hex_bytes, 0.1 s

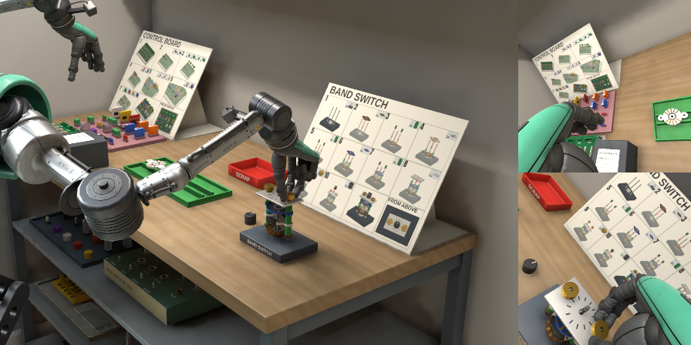R 64 551 1389, -1 100 -1, 53 1 85, 17, tips 17 32 124, 24 63 125, 7 64 125, -9 40 61, -21 40 55. L -421 397 1798, 0 100 0, -39 0 -92, 96, tips 15 12 123, 21 -106 124, 4 -106 125, -13 -107 122, -28 -104 102. Base. Camera 1525, 0 34 94, 100 -1 0

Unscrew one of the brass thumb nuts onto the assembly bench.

80980180780C805AB3CA1800800800800800800800800800800800800800800800800800800800800800000800800800800800800800800800800800800800800800800800800
